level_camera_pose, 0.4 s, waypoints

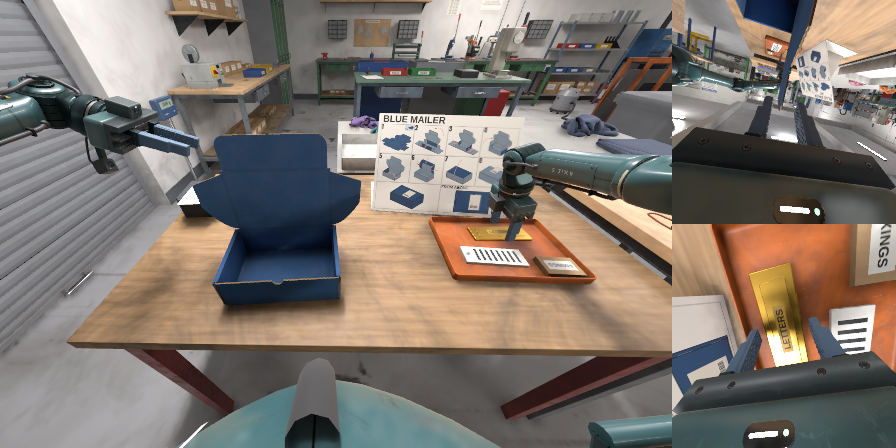R 469 414 477, 23 97 0, 0 0 -100, 67. L -281 158 419, 94 35 4, -6 3 100, 31. Base. Head -4 40. Camera 447, 0 64 77, 100 0 0
R617604369523597500500500400067 L430539355594535504494503600031 B500500500 E500500

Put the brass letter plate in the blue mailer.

R618606369523597500500500400067
